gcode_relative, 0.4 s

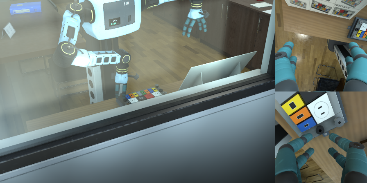R 274 -121 85, -6 -7 -100, 78 -62 0, 33, tips 19 -25 132, 19 24 131, -19 24 131, -19 -24 131. L 322 361 338, 0 0 -100, 0 -100 0, 112, tips 19 66 131, 19 -66 131, -19 -66 131, -19 66 131. Base. Camera 1537 -896 966, -71 49 -51, 59 81 -3

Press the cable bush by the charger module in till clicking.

T1 G91 G1 X5.1 Y-1.0 Z18.1 A0.0 B0.0 C0.0 S64.5
T1 M100 (thumb) -0.2 -15.5 -0.1
T1 M100 (index) 0.0 16.7 -0.1
T1 M100 (middle) 0.0 15.6 -0.1
T1 M100 (ring) 0.0 -15.6 -0.1
